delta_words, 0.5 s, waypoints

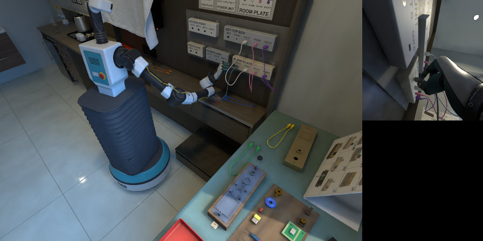R 302 642 1165, 98 -8 -18, -8 -100 0, 0, tips 14 37 124, 16 54 125, 6 45 63, -10 43 56, -21 41 51. Base. Camera 1643, -5 68 73, 100 7 0

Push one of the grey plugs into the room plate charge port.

R right 8 down 4 away 4 tipaway 0t506536481i508464477m501500500r500500500l500500501 B500500500
